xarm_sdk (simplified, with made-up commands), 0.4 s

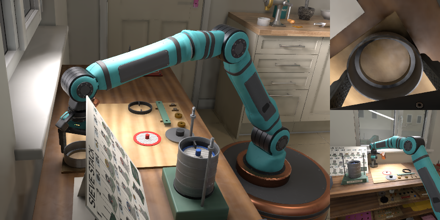R 955 174 38, 0 0 -100, 85 -53 0, 105. Camera 1098 1099 647, -37 -82 -44, -93 37 7
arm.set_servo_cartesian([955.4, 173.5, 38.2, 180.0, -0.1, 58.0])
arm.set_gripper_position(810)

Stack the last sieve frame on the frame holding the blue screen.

arm.set_servo_cartesian([955.6, 173.5, 73.9, 180.0, -0.1, 58.0])
arm.set_gripper_position(733)
